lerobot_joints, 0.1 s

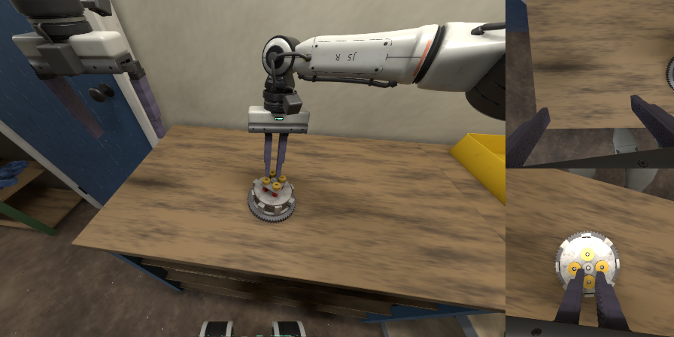R joints 109 14 -107 76 -59 89 58, 465 -55 123, -20 0 -98, 2 100 0, 18. L joints 139 42 -125 90 -56 93 -143, 463 269 252, 0 0 -100, 0 -100 0, 128. Torso joints 306. Base. Head 0 46. Camera 151 0 456, 70 0 -72, 0 -100 0
{"right_j1.pos": 109.2, "right_j2.pos": 14.1, "right_j3.pos": -107.3, "right_j4.pos": 75.8, "right_j5.pos": -59.0, "right_j6.pos": 89.2, "right_j7.pos": 58.3, "right_grip.pos": 14, "left_j1.pos": 139.4, "left_j2.pos": 42.3, "left_j3.pos": -124.9, "left_j4.pos": 90.0, "left_j5.pos": -55.8, "left_j6.pos": 92.7, "left_j7.pos": -142.6, "left_grip.pos": 100, "t1.pos": 305.6, "forward.pos": 0.0, "left.pos": 0.0, "turn_left.pos": 0.0, "pan.pos": 0.0, "tilt.pos": 45.8}

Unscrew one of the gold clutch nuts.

{"right_j1.pos": 107.7, "right_j2.pos": 11.3, "right_j3.pos": -104.9, "right_j4.pos": 74.5, "right_j5.pos": -64.2, "right_j6.pos": 94.0, "right_j7.pos": 31.7, "right_grip.pos": 0, "left_j1.pos": 139.4, "left_j2.pos": 42.3, "left_j3.pos": -124.9, "left_j4.pos": 89.9, "left_j5.pos": -55.8, "left_j6.pos": 92.7, "left_j7.pos": -142.6, "left_grip.pos": 100, "t1.pos": 305.6, "forward.pos": 0.0, "left.pos": 0.0, "turn_left.pos": 0.0, "pan.pos": 0.0, "tilt.pos": 45.6}
